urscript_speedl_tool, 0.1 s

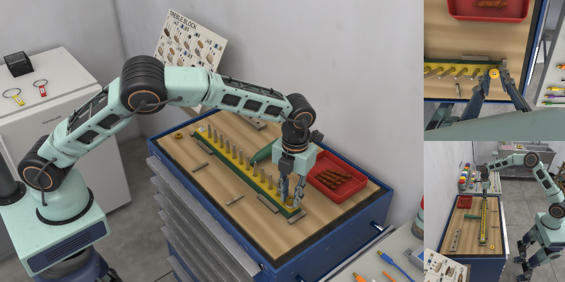R 166 828 775, 1 100 1, 79 0 -61, 25. Base. Camera 905, -4 63 78, 100 6 0

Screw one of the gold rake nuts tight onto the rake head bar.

speedl(in_tool([0.000, 0.000, 0.000, -0.01, 0.00, 2.21]), a=5)
rq_move(255)
set_base([0.000, 0.000, 0.00])
